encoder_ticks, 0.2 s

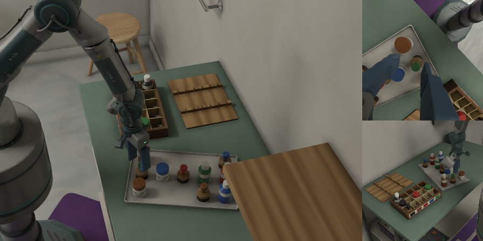R joints 36 35 124 1 21 -44, 386 -259 110, 0 1 -100, -12 99 1, 52. Torso joints 277. Base. Camera -156 -1238 1432, 42 56 -72, 82 -57 4
2461,2443,3457,2058,2292,1549,52,277,0,0,2048

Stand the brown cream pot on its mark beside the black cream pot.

2519,2470,3443,2047,2276,1485,52,277,0,0,2048
